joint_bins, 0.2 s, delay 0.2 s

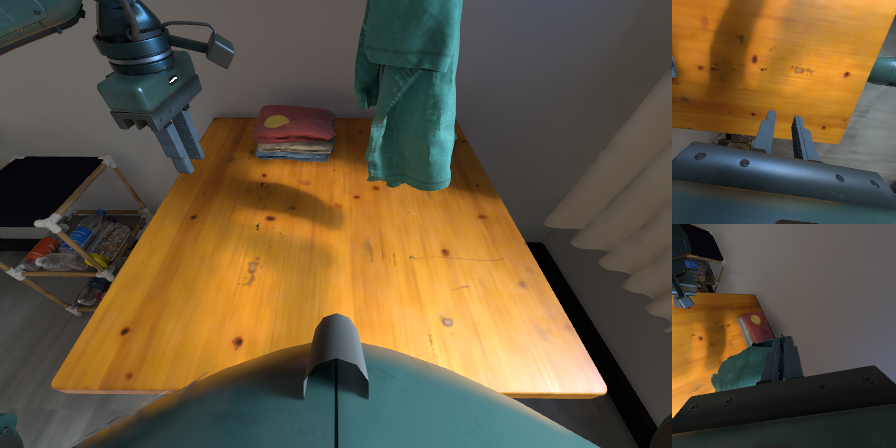R joints 133 37 -80 95 -88 69 -19, 487 -64 1295, 77 44 -45, 59 -25 77, 4. L joints 102 47 -82 102 -78 104 -39, 444 210 974, 0 0 -100, -99 11 0, 24. Torso joints 280. Base. Head 0 48. Camera 108 0 1206, 67 0 -74, 0 -100 0

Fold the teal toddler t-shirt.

130 125 130 123 127 128 127 9 128 128 128 128 128 128 128 55 128 128 128 128 128 128
